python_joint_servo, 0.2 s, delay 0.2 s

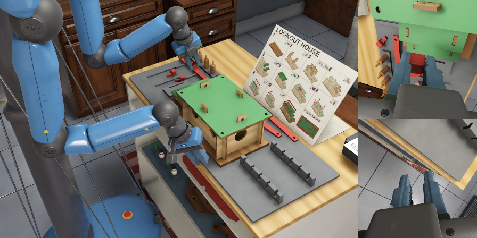R joints -11 -14 118 0 -78 -69, 432 -146 148, 42 9 -90, 90 -19 40, 20. L joints 2 -8 129 -12 -107 -73, 412 271 226, 23 21 -95, -88 -37 -30, 21. Torso joints 802. Base. Camera 430 -1030 1063, -5 76 -65, 100 3 -5
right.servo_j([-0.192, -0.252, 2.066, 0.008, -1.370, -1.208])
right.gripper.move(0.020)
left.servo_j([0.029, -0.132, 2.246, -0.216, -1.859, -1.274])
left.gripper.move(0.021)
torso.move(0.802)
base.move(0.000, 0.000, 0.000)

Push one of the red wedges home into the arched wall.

left.servo_j([-0.056, -0.071, 2.218, -0.202, -1.870, -1.495])
left.gripper.move(0.000)
